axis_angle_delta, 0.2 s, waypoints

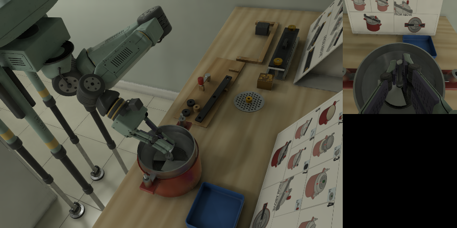R 667 -202 140, 80 -12 -59, -14 -99 2, 8. Base. Camera 912 -608 728, -32 62 -71, 94 30 -16

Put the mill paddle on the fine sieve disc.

position: 0.0 0.1 -0.8; rotation: 0.88 0.48 -0.03 0.3; gripper: 0.0
base: 0.0 0.0 0.0
